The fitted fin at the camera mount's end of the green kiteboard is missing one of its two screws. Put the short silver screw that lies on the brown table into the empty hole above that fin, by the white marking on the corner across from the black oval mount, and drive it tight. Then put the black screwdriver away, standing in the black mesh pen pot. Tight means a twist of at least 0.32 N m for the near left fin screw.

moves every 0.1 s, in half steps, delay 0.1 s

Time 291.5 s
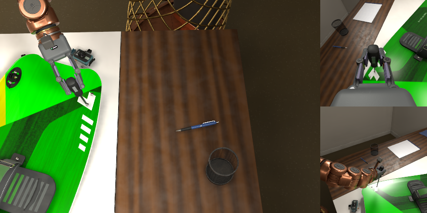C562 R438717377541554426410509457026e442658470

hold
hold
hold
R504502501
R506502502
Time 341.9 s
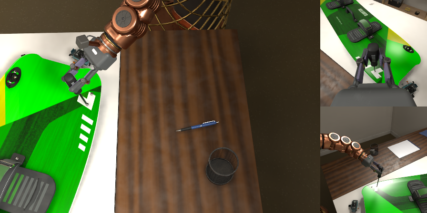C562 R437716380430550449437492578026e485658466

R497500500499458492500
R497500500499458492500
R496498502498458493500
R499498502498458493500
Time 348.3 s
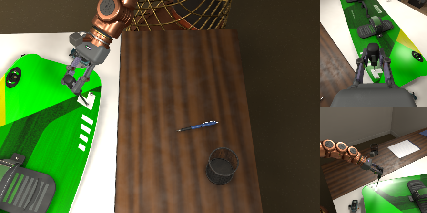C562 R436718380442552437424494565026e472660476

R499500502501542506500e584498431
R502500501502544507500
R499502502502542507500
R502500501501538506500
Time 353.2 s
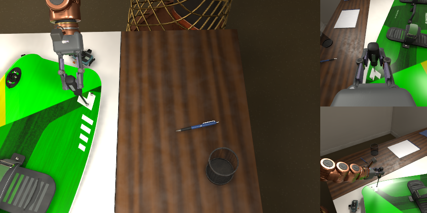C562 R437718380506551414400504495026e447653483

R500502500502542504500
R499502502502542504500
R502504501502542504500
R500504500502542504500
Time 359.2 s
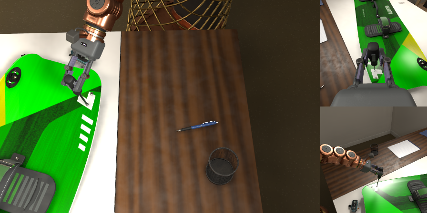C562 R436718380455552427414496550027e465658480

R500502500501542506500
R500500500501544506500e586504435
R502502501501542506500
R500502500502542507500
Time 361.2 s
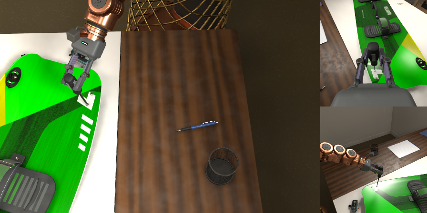C562 R437716380460552425411497545027e463656481

R496498499498458493500
R494498501498458493500
R496500502498456493500
R498504503498456493500
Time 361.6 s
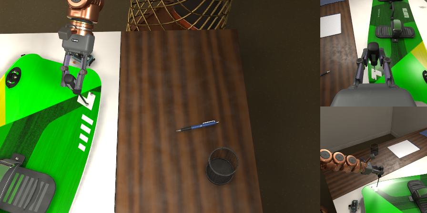C562 R437715380485553416402501518027e454651484

R499504502498456493500e455512494
R499498502498458493500
R496500502498458493500
R496502502496458492500
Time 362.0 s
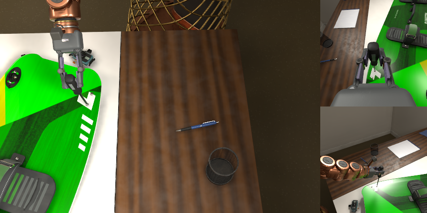C562 R437716380512552416401504489027e447651481

R497500500496458492500
R499506502498462493500
R499506502498474496500
R499508502
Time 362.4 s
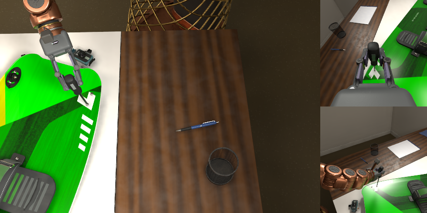C562 R437717380538551423408509461027e437658477

R500508503
hold
hold
R503502500500500500500
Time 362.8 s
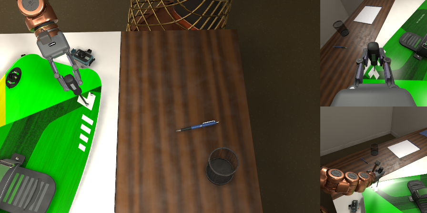C562 R436718381542550424410509457027e435660476

hold
hold
hold
hold
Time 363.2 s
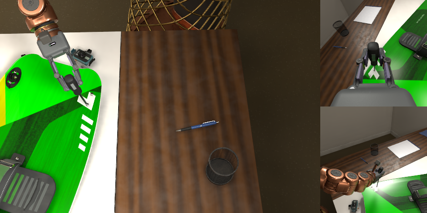C562 R436717381541550424410509457027e435660476

hold
R504504498
R507504498
hold
R500500500
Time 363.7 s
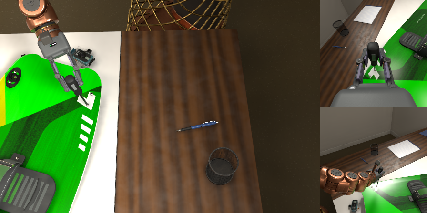C562 R437718380541549424410509457027e435660476

hold
hold
hold
R502502501500516503500
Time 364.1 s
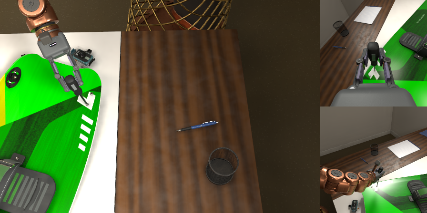C562 R437718380542549424410509457027e435660476

R502502501500532503500
R502502501501540506500
R500502500502540504500
R501500498504540505500
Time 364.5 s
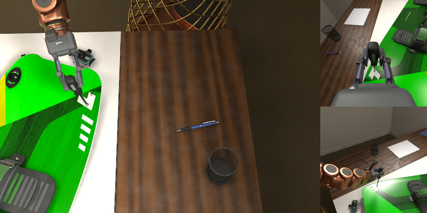C562 R437718381523550416403506477027e441655480

R500502497504542505500
R500500500504542505500
R499500502502542504500
R500500500502538504500
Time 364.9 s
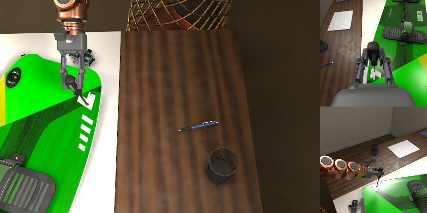C562 R437718380496551414400502506027e449652483

R500504500502536504500
R500504500503536502500
R500504503502540504500
R499504502502542504500
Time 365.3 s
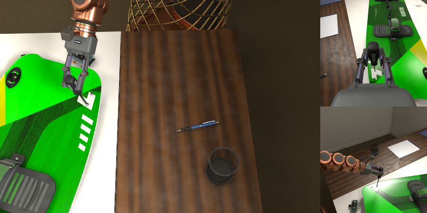C562 R437718380474552419405499530027e455657486

R499504502502544504500
R498502499502544504500
R497500500501544506500
R497502500501542506500
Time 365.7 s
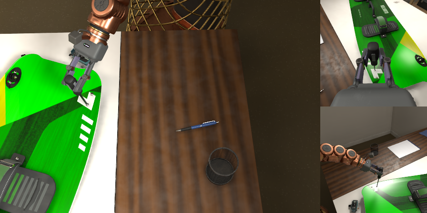C562 R437718381450552431418495556027e466661481

R499502502501542506500
R499502502501544506500e585486424
R499500502501544506500
R497506500502544507500
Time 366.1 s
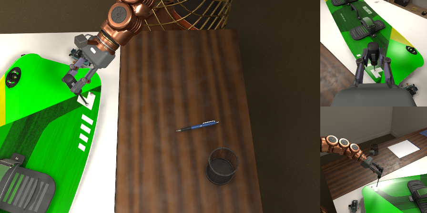C562 R436718381431551449437492577027e482660469

R502502501501542508500
R504496501501532506500e569528444
R503492500
R500490500500496500500
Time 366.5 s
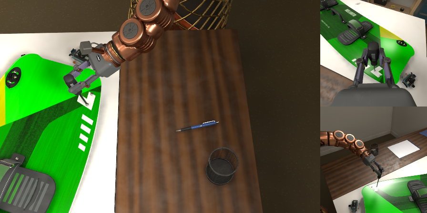C562 R437718380418548469459489590027e500665456

R498488503498478496500
R496494502498466493500
R497500500499460492500
R500500500499458492500
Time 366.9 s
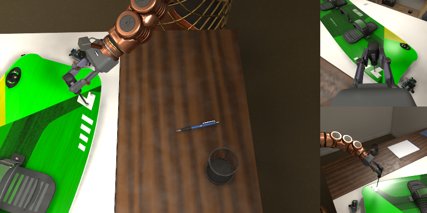C562 R437716381425549455445491583027e493660461

R498496499499458492500
R496500502499458492500
R497500500499458492500
R497498500498458493500
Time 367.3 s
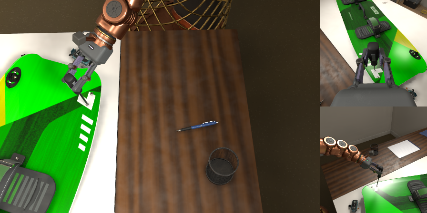C562 R437717381443551436423494563027e476656473

R499498502498458493500
R499498502498456493500
R497498500498456493500
R494498501498458493500
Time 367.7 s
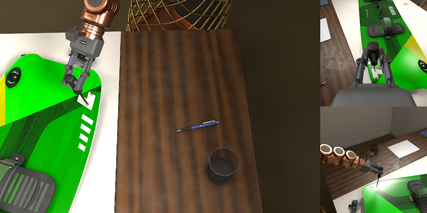C562 R437716380466553422408498539027e462655482

R494496501498458493500
R496498502498458493500
R499500502496456492500
R499502502498456493500
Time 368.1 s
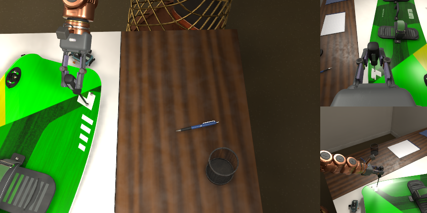C562 R437716380491553415401502511027e454650483

R496500502498458493500
R496496502496458495500
R496500502495458494500
R499500502496458492500
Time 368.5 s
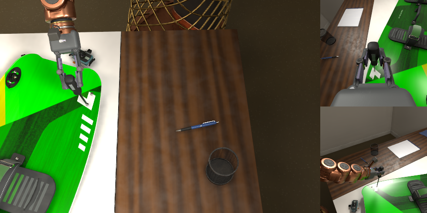C562 R437717380519552417402506482027e446652481

R498500503496458492500
R496506502496466495500
R498508503
R499508502
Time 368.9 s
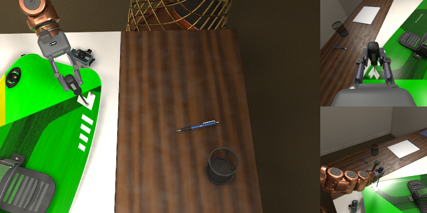C562 R436717380541550423410509458027e436659477

hold
hold
R502502501
hold
hold
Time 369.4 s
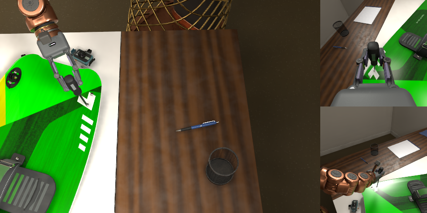C562 R436718381541549423410509457027e435660477

R506502502
R508502503
hold
R500502500
hold
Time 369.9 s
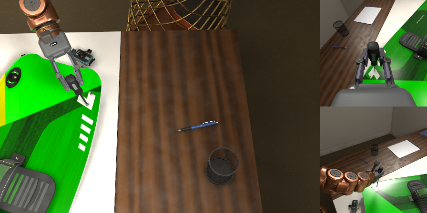C562 R437718381541549423410508457027e435660477

hold
hold
hold
R500502500502516501500
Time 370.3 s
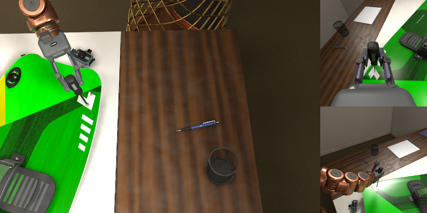C562 R437718381541549423410509457027e435660477

R500504500500532503500
R500502500502540504500
R500502500504540505500
R502498501504540505500
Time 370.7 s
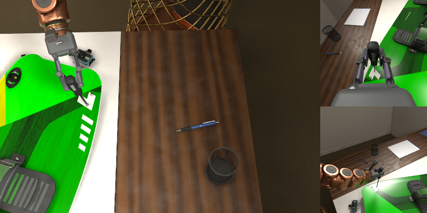C562 R437718381523550416403507478027e440656480

R502502501504542505500
R500500500504542505500
R500502500504540505500
R502500501503542502500
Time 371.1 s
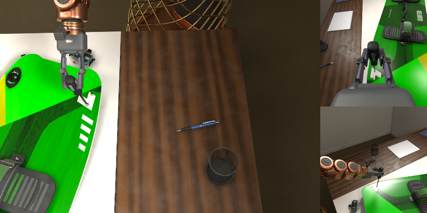C562 R437718381496551414400503506027e449653484

R502502501502542504500
R502504501502542504500
R500504503502544504500
R502506501502544504500
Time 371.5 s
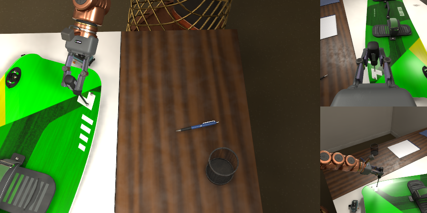C562 R436718381472552420406500533027e455658486

R503502500502544507500
R500500500501544506500
R500502500501544506500
R498502499501542506500
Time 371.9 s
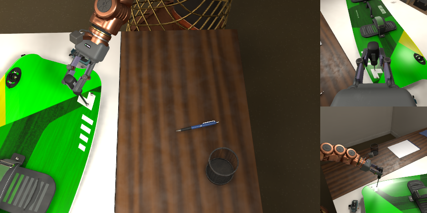C562 R437718381447552433420495559027e468662480

R500500500501542506500
R500500500501542506500e583482420
R500502500501542506500
R498508503501546506500
